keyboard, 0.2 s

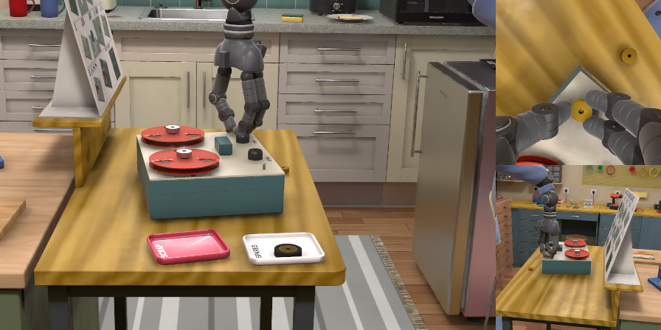R -13 410 1642, 0 100 0, 75 0 -66, 12, tips 0 -18 176, 15 16 178, -15 16 178. Base. Camera 512, 1 29 96, 100 -2 0

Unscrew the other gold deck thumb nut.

> a1 s1 q21 x12
